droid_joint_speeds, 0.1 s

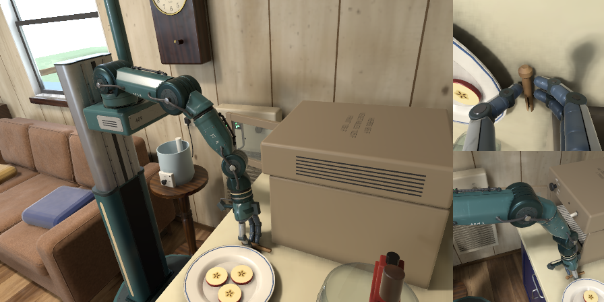R joints 44 -43 89 59 -25 21 -68, 594 -141 927, 22 -15 -96, 3 99 -15, 13, tips 0 -15 122, 10 13 122, -10 13 123. Torso joints 936. Camera 899 -704 1526, -48 76 -44, 87 49 -10

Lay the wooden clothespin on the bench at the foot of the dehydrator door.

[-0.25, 0.48, -0.01, -0.08, 1.04, 0.30, -1.23, 0.94, 0.000, 0.013, 0.000, 0.000, -0.015, 0.008, 0.000, -0.015, 0.001, 0.000]
